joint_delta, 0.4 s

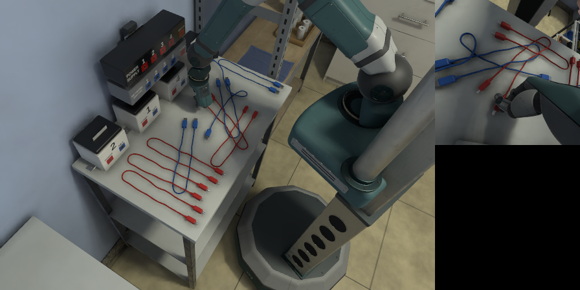R joints -30 48 105 24 -149, 513 225 24, 63 1 -77, -77 3 -63, 0, tips 45 56 112, 20 46 120, 5 40 64. Torso joints 714. Base. Camera -109 656 841, 42 -38 -82, -61 -79 5

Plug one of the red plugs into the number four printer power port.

R492489501508449500t480504501i500499500m500500500 B500500500
